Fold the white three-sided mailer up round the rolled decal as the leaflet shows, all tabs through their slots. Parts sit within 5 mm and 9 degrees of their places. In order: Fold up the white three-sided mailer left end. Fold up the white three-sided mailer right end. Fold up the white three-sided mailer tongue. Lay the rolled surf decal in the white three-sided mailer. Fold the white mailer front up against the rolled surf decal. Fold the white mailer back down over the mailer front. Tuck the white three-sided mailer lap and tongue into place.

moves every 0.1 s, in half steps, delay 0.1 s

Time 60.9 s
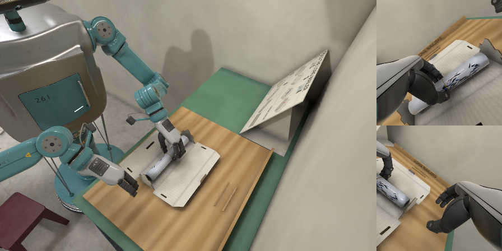C548 R456650319524597507585483450048t515515624i521578625m504578625e357617297 L487664357501599484419510558028t515476624i521433625m504433625e466652445

hold
hold
R500502508498500500500t500505500i500495500m500495500 Lt501492498i500504499m500503499
R500502518496500499500e506498501 Lt499500500i500501500m500501500
R498502526495500497500i500495500m500495500e507500504 Lt500501500i500499500m500499500
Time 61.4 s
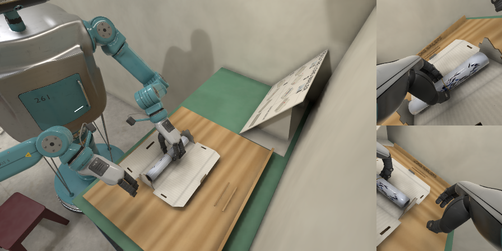C548 R456650319524597506585482450046t515516624i521577625m504577625e357617297 L487665357501599484419510558028t515476624i521433625m504433625e466653445

R500502529495500497500t500504500m500497500 Lt500501500i500498500m500498500
R499504531497502497500t501508499i499495499m500497499 L500496502498500500500t500502500i500498500m500498500
R499504533497502497500t500501500i500499500m500499500 L499486504t500502500i500498500m500497500
R498504536495500497500t500505499i500496499m500497499 L497472505496500501500t500508500i500491500m500491500
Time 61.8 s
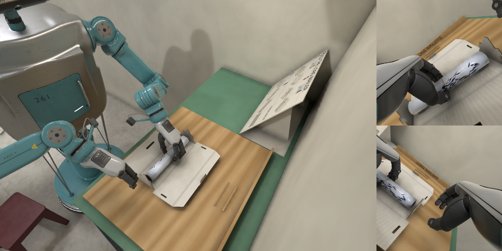C548 R456650325526596503584479450033t515523624i521571625m504572625e359618299 L487665358501599484419511558033t515478624i521430625m504430625e466653445

R497504538t500498501i500501501m500500501 L497466505496500501500t501512500i500486500m500486500
R497504540498500500500 L499468504500500502500t501516500i500483500m500484500
R497506542 L503472503505500505500t500517500i500483500m500483500
R494510546t500499500i500501500 L506476501516500512500t500516500i500485500m500484500
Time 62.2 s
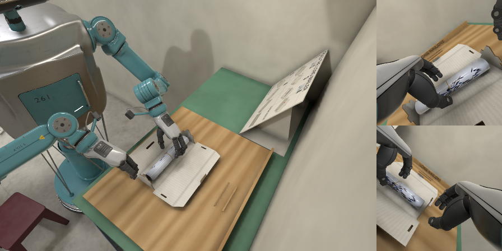C548 R455651333528596501584476451032t515523624i521570626m504571626e362621301 L486658359501598482419511557059t515490624i521416626m504416625e467651445

R490512551e519510515 L508478502527500518500t500510500
R488512551e519510515 L508480502532500522500
R492512545e519512517 L508482502532502522500e534452450
R492512543500500500500e518514519 L508486502530504521500e539442464
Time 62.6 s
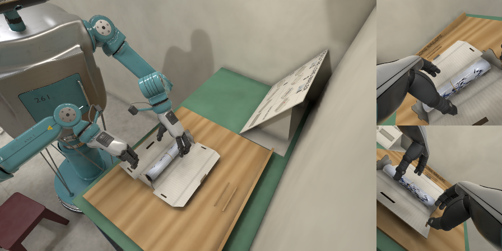C548 R453653343528596500584476451034t515522624i521571626m504571626e366623304 L487654360489599498419492558090t515506624i521401626m504401626e472646435

R495514540e516512518 L508490502530502523500e539438472
R498514536 L506494499529502527500e533440473
R502516529 L507498497526502529500e526444475
R504516526 L507502497524500530500e522448476
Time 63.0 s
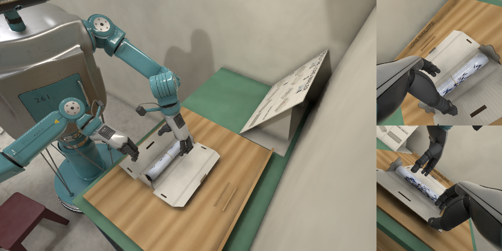C548 R452656353528596500584476451034t515522624i521571626m504571626e371626309 L488651361469593522425462554090t515506625i521401626m504401625e481630427

R507516522 L505506497522500530500e517450477
R508518518 L505510495522500530500e512454474
R507518516 L507512495522500530500e507456469
R505518515 L507514495520500529500e502462466
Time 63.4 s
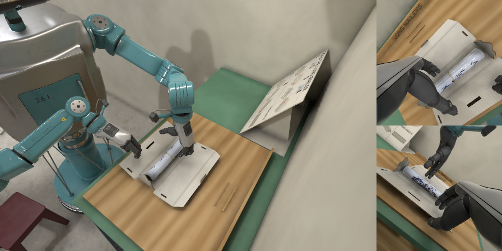C548 R453659357528596500584476451034t515522624i521571626m504571626e373628312 L488652361452581535434441547090t515506625i521401626m504401625e483623423

R508516512 L505516495517500524500e497470467
R511512507 L503520497511500515500e497482479
R512510501 L502522498505498507500e498494491
R513506497 L500524500502500502500e498500500
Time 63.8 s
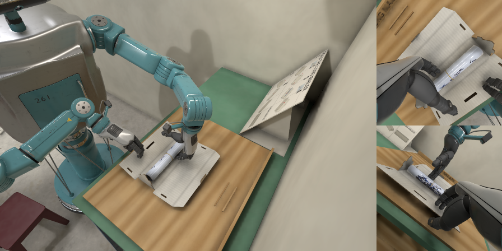C548 R455663359528596500584476451034t515522624i521571626m504571626e374630314 L489655360439566544446425538090t515506625i521401626m504401625e483616416

R513506497 L500526502502500500500e500502502
L500518502i500498499
L497516503i500496499
Li500494499
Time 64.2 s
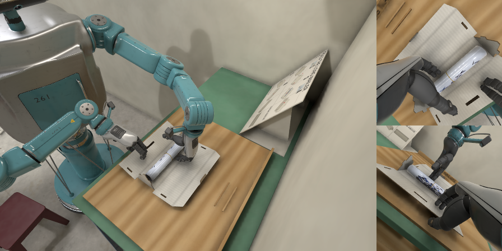C548 R457664359528596500584476451034t515522624i521571626m504571626e375630315 L489658360438566544447424538086t515506625i521406626m504404626e483615416

Li500492499m500495500
R502498498 Li500491498m500494499
R510496492498500498500 Li500490497
R519494488 Li500489497m500494499
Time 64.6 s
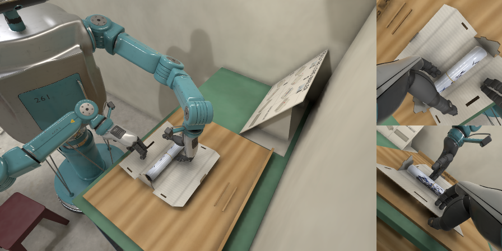C548 R457664359528596500584476451034t515522624i521571626m504571626e375630315 L489658360439566543446425538086t515506625i521406627m504404626e483616417

R522488484498500498500 Li501488497m500493500e502496500
R522480484 Lm501493500
R522474484 Li501487497
R522474483 L499514504m501493500e502496500
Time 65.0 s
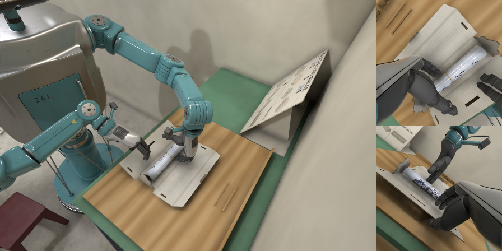C548 R461660356530596499583474451036t515521625i521571626m504571626e376627314 L489658360439566544446425538087t515506625i521405626m504402625e484614417

R524476483t500503500 Li501486496
R527478480 Lm500493499
R527482480 Li500485496
R528484478t500504500 Li500485496m500492500
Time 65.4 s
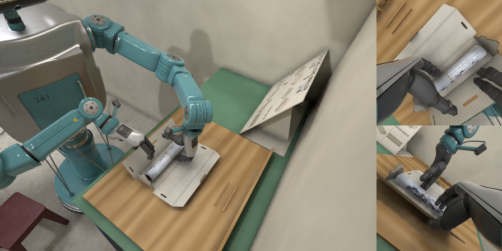C548 R466655352530596499583474451036t515520625i521571626m504571626e378624314 L489657360439566544446425538088t515506625i521404626m504402625e484613417

R530488476t500505499 Li500484495
R530494478t500506499 L500516502
R527498480e510486500 Li501483494
R527498481t499505499 Li501483493m500493499
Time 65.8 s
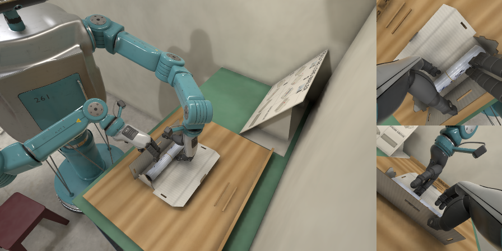C548 R471653349529596499583474451035t516521625i521571626m504571626e380622315 L489657360439566544446425538089t515506625i521404627m504401625e484613417

R524502483t499505499 Li501482492
R520504484 Li501481491
R520506486t500505499 Li501480491
R520508486 Li501482491m500494500
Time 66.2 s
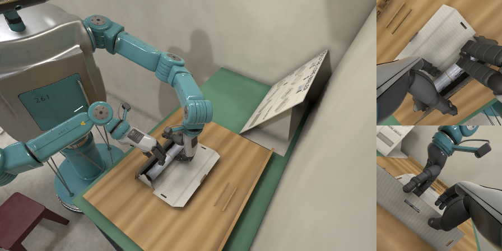C548 R475653346529596499583474451034t515522624i521571626m504571626e381621315 L489657360439566544446425538090t515506625i521403627m504400625e484613417

R517508488
R515508489 Li501484494
Li501486496
Li501488497m500495500
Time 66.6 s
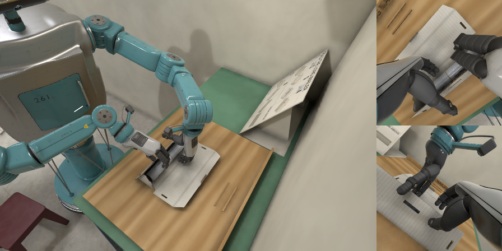C548 R478654343529596499583474451035t515521624i521571626m504571626e382621316 L489657360439566544446425538092t515506625i521398622m504400625e484613417

R505506497 Li501489498
Rt501507500
R505504497t501503500i500497500m500496500 Lt500498500i500505502m501500500
R502498498500498500500t501501500i500494500m500494500 Lt500492500i500516502m500508500
R500492500500496500500m500494500 L499516504505500505500t500489500i500518502m500511500
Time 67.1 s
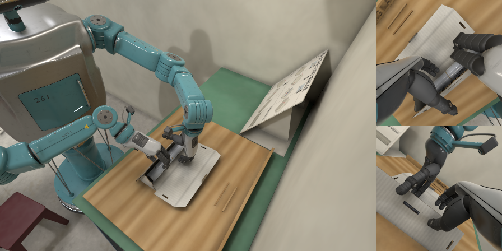C548 R479654343529596499583474451035t515520625i521571626m504570626e382621316 L489657360439567543446425539091t515505625i521399624m504400626e484613417

R497486503499488496500i500494500m500494500 L504502501502498502500t500490500i500515501m500511500
R493482511498478491500t500501500i500494500m500494500 L511488496498496500500t500490500i500506500m500512500
R493480513499472487500i500494500m500494499 L521478490497496497500t500490500i500504500m500505500
R495482515497468485500i500494500m500494499e471494473 L527478488495496497500t500497500m500505500
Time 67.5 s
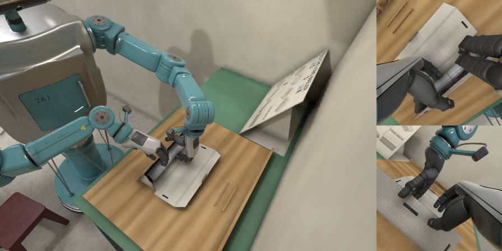C548 R478651344533594502587470461026t515521624i521562626m505561626e379620312 L491657359438567542445425538058t515491625i521419625m504417625e484612417

R493488513499472487500t500506499i500497499m500498499 L534480485491494494500t500498500i500502500
R491492512500480492500t501520496i499490496m500495498 L543482483486494489500t500498500i500502500m500502500
R491498510501490496500t500506500i500498500m500499500 L552486481483494486500t501485498i500510499m500505499
R492504508500496498500t500502501 L560490481479492483500t500500499i500501500m500501500
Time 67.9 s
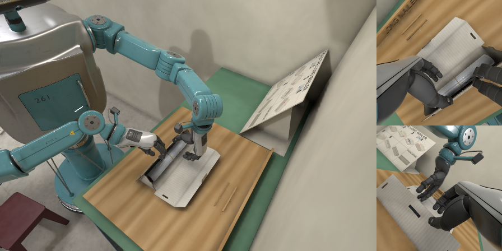C548 R477648347539592507590463476013t515528623i521555624m505557624e375619309 L498653356440572536441430540052t515488625i521421625m504420625e485609416

R493506505t499500502 L561494483475492482500t500502500i500497500
R496508501t500504501 L561496483474494480500
R498510500t500506500 L557502482476494480500
R500514500t501509497i500495498m500498499 L552508481478496481500
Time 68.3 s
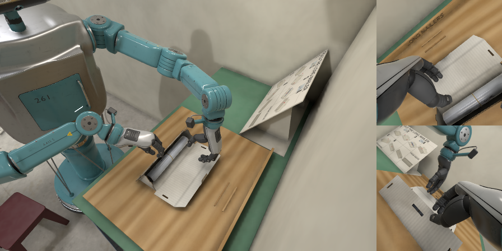C548 R476649348540591508590462478009t515532625i521556625m504556625e374620308 L511652352449584520430446547049t515485624i521421625m504421625e486608418

R502516498t502520492i499487494m500494497 L547518482480498481500
R502516498t500501500i500502500m500501500 L540526485484498482500
R502520498m500502502 L523536491490498490500
R503524497 L507542497495500495500
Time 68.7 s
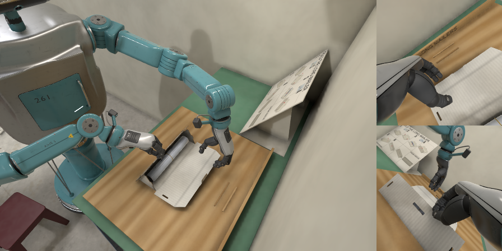C548 R476650348541591508590462478000t515542622i521552624m504554623e374622309 L521655348460592506423463552050t515486624i521421625m504421625e487610421

Ri500501501m499501502 L497538503
R502518498t500499501 L492530506e502510517
L483516511502498502500
Rm500499500 L478504516
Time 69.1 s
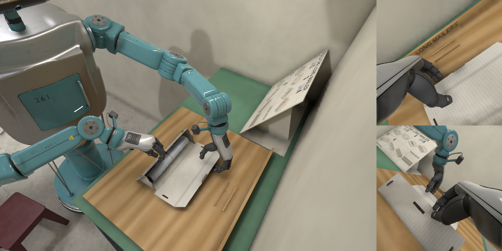C548 R477651348541591508589461478004t515538624i521556625m504558626e373622309 L521663348463593505422466553050t515486624i521421625m504421625e486614423

L476494517503500505500
L478484517505500505500
L476474517506500508500
Ri501501501m500499499 L476468517506500510500
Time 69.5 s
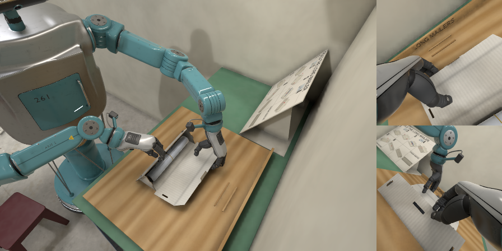C548 R477651347542591508589461478004t515538625i521556625m504557626e373622309 L516661352460592506423463552050t515486624i521420625m504421625e488614428

L476468517508502512500i500502500
Rm501499499 L475470519508500512500
L473474519506500510500
Ri500502500 L473478520505500507500i500503500
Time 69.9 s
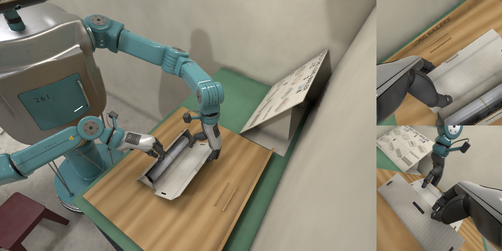C548 R477651347542591508589461478003t515538625i522556626m504557625e373622309 L511655355454588510426455550051t515486624i521419625m504420625e489612430

L473484520
L473488519498500498500m499501500
L473494519495500493500
L475500519492500488500i500503500
